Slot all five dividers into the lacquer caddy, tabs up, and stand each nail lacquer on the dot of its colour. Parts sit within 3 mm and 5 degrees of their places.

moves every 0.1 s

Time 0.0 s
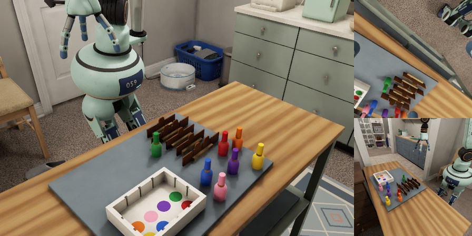C533 R443573455501600500561499579142t500418647i571541647m429541647e448485538

Rt500501500i499500500m501500500
R504497504500502500500t500512500i490494500m510494500
R511491509500506500500
R522490518500512500500t500511500i491495500m509495500
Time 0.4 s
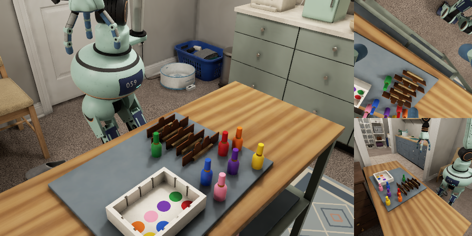C533 R446571458500600500566500575126t500429647i562535647m438535647e448484540

R533496528500518500500t500507499i491495499m509495499
R540499534500523500500t500506500i491495500m509495500
R543500536500525500500t500505500i491495500m509495500
R543500536500525499500t500506500i490494500m510494500
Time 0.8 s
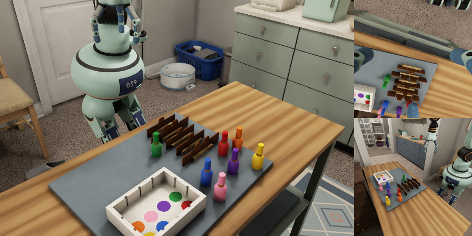C533 R464570473500600500588501548107t500436647i552530647m448530647e450482553

R544500537500525499500t500507500i490494500m510494500
R544500537501524499500t500508500i490494500m510494500
R544500537501524499500t500508500i490494500m510494500
R544500537501525499500t500508500i490494500m510494500
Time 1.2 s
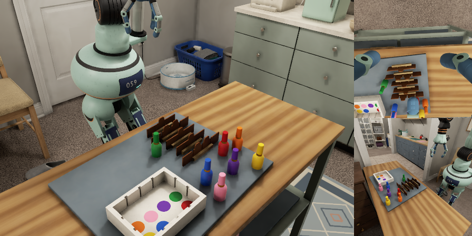C533 R484570489499600499599501512082t500446647i540523647m460523647e446481562

R545500537500525499500t500508500i490494500m510494500
R545501536500525499500t500508500i489494500m511494500
R545500536501525498500t500511500i489494500m511494500
R545500537501525498500t500512500i489494500m511494500
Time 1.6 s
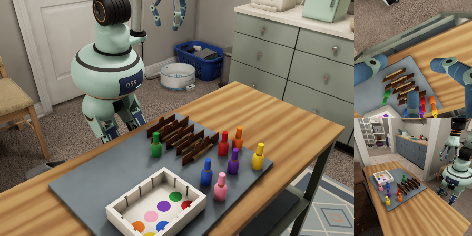C533 R504570505499600499597500474056t500457647i528516647m472516647e443480562

R544500537501525499500t500512500i489494500m511494500
R542502535501523499500t500512500i490494500m510494500
R538506530501521499500t500513500i495497500m505497500
R528515522501516499500t500513500i496497500m504497500
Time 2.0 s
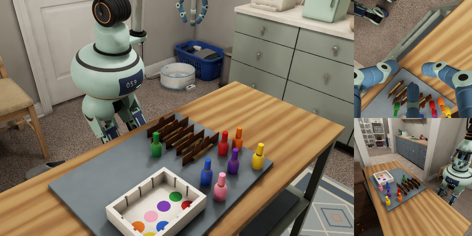C533 R521572519499600499582501443031t500472647i518511647m482511647e447481558

R516527512501508499500t500505500i497498499m503498499
R506535505501503499500t500508496i486492493m514492493
R502537501t500504500i499500500m501500500
R500531500t500511496i489494494m511494494
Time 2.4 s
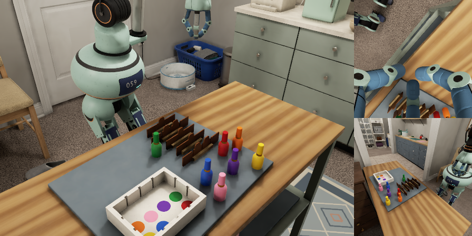C533 R523585521499600500580501439014t500480645i510506644m490506644e454482554

R500521500t500517492i482490488m518490488
R500511500t500499501i505503502m495503502
hold
R500501500
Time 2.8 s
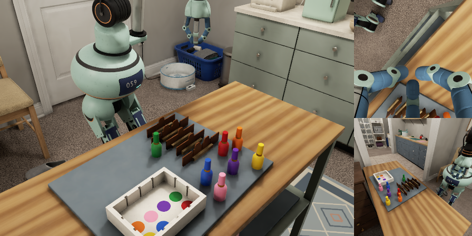C533 R523591521500600500580500439016t500483646i513507645m487507645e457483553

hold
hold
B501499500
B503495499
B506490497
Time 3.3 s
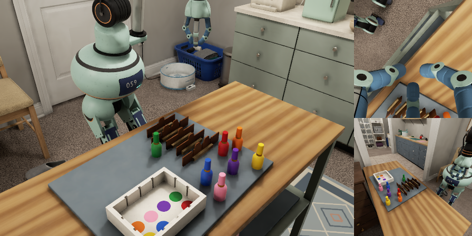C533 R523591520500600500580500439022t500481646i516510646m484509646e457483552

B509485495
B512480494
B514476493
B516472492
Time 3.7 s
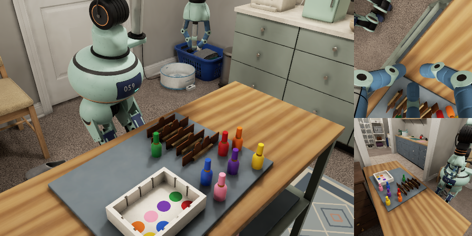C533 R521591509500600500579500438022t500481646i516510646m484509646e455483542

B518470491
B519468491
B521465490
B522464490
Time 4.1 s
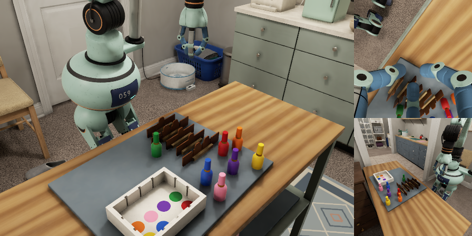C533 R518591491500600500577500436022t500481646i516510646m484509646e452483525

B522464489
B521464489
B521464489
B520466491
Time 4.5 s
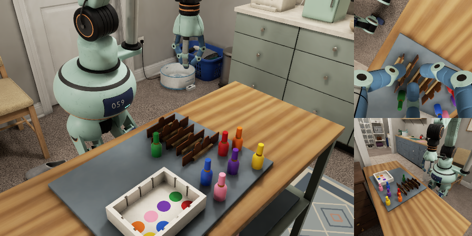C533 R513591469500600500575500433022t500481646i516510646m484509646e449483507

B519467491
B518470491
B516474492
B513478494
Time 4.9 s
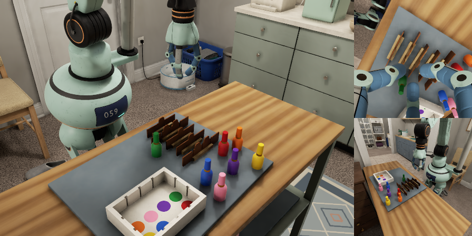C533 R509591453500600500573500432022t500481646i516510646m484509646e445483491

B510482495
B508486496
B505492497
B503497499
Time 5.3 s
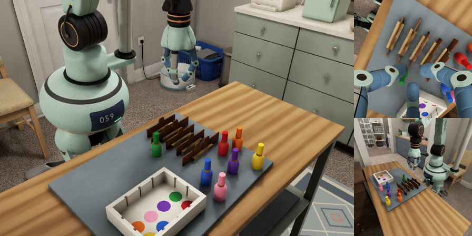C533 R506591444500600500572500430022t500481646i516510646m484509646e444483484

hold
hold
hold
hold
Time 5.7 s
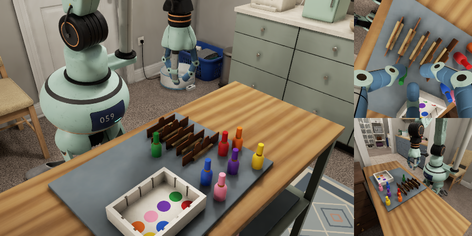C533 R506591444500600500572500430022t500481646i516510646m484509646e444483484

hold
hold
R498497505500499500500
R496495509500498500500
